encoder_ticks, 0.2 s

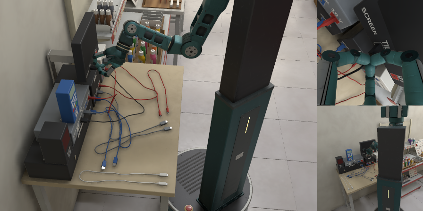R joints -53 12 102 29 -89 53, 353 430 218, 51 54 -67, 86 -28 42, 2, tips 0 -8 136, 7 4 133, -9 5 136. Torso joints 839. Base. Camera -851 950 1220, 59 -42 -69, -57 -82 1
1447,2183,3213,2383,1038,2656,2,0,-8,136,7,4,133,-9,5,136,839,0,0,2048

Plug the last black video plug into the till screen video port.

1446,2181,3216,2383,1037,2658,21,0,-20,137,16,9,136,-17,10,137,840,0,0,2048
